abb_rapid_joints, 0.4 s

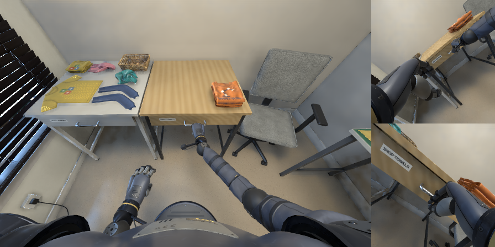R joints 17 6 -38 65 -66 -25 89, 628 -54 701, 59 7 -81, 80 10 59, 0, tips 15 41 124, 21 53 126, 4 48 124, -13 52 122, -28 54 110. L joints -40 43 -38 136 -66 -45 81, 282 151 814, 50 -8 -86, -85 14 -50, 46, tips 15 -16 125, 21 -77 125, 4 -77 126, -13 -78 122, -28 -80 109. Torso joints 704. Base. Head 0 52. Camera 125 0 1408, 61 0 -79, 0 -100 0
T_ROB_R: MoveAbsJ [16.6,5.8,-38.4,65.2,-66.5,-24.8,88.5], vmax, fine, tool0;
T_ROB_R: g_MoveTo 0.0;
T_ROB_R: Set_thumb [15.4,41.1,124.3];
T_ROB_R: Set_index [21.1,52.7,125.6];
T_ROB_R: Set_middle [4.1,48.1,124.1];
T_ROB_R: Set_ring [-12.6,51.8,122.0];
T_ROB_R: Set_little [-28.3,54.2,109.5];
T_ROB_L: MoveAbsJ [-39.7,42.9,-37.8,136.1,-66.2,-45.3,80.7], vmax, fine, tool0;
T_ROB_L: g_MoveTo 45.9;
T_ROB_L: Set_thumb [15.2,-16.4,124.6];
T_ROB_L: Set_index [21.2,-77.3,125.3];
T_ROB_L: Set_middle [3.7,-77.3,125.8];
T_ROB_L: Set_ring [-12.7,-77.7,121.6];
T_ROB_L: Set_little [-27.9,-80.4,109.1];
Set_torso [703.8];
Set_base [0.0,0.0,0.0];
Set_head [0.1,52.1];

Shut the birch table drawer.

T_ROB_R: MoveAbsJ [11.3,8.6,-38.8,73.5,-62.6,-26.7,83.7], vmax, fine, tool0;
T_ROB_R: g_MoveTo 96.0;
T_ROB_R: Set_thumb [14.8,-12.4,123.3];
T_ROB_R: Set_index [21.2,106.2,124.2];
T_ROB_R: Set_middle [3.9,109.4,124.5];
T_ROB_R: Set_ring [-14.0,103.0,123.0];
T_ROB_R: Set_little [-29.0,102.3,103.0];
T_ROB_L: MoveAbsJ [-39.6,42.9,-37.8,136.0,-65.9,-45.3,80.6], vmax, fine, tool0;
T_ROB_L: g_MoveTo 96.0;
T_ROB_L: Set_thumb [15.2,11.9,122.8];
T_ROB_L: Set_index [21.2,-103.1,124.5];
T_ROB_L: Set_middle [3.7,-105.9,125.0];
T_ROB_L: Set_ring [-12.7,-104.2,121.8];
T_ROB_L: Set_little [-27.7,-102.5,103.0];
Set_head [0.0,52.0];
